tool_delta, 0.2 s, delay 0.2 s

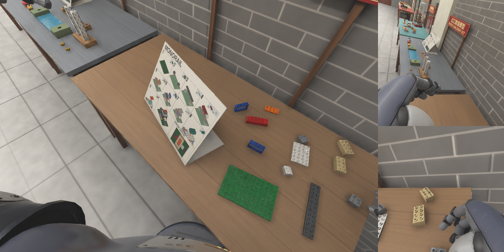R 590 600 127, -48 69 54, 75 0 66, 34, tips 15 13 124, 15 80 125, 7 44 75, -10 41 66, -21 39 60. L -278 120 370, 54 56 63, 72 8 -69, 96, tips 15 12 123, 21 -106 124, 4 -106 125, -13 -107 122, -28 -104 102. Base. Head 13 55. Camera 680, 0 82 57, 100 0 0

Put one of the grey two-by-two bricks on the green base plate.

R485491505501501499501t500500501i500500500m500500500r500500500l500500500 L500500500
